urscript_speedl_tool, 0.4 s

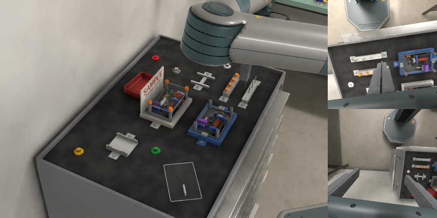R 432 442 1355, 0 100 0, -53 0 -85, 128. L 249 756 1018, -1 100 0, -45 0 -89, 1. Base. Camera 858, 2 66 75, 100 -3 0

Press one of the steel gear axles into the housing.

speedl(in_tool([0.000, 0.003, 0.000, 0.00, 0.00, 0.00]), a=5) # right
rq_move(0) # right
speedl(in_tool([-0.085, 0.234, 0.017, 0.00, 0.00, 0.00]), a=5) # left
rq_move(255) # left
set_base([0.000, 0.000, 0.000])
